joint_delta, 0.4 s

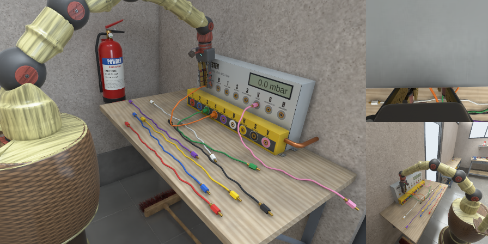R joints 5 45 14 57 -2 57 9, 831 -72 155, 12 -3 -99, -22 -98 1, 27. Torso joints 252. Base. Camera -184 -795 527, 69 58 -43, 66 -75 4

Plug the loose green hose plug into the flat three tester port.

R521421511561493505567503 B500500500
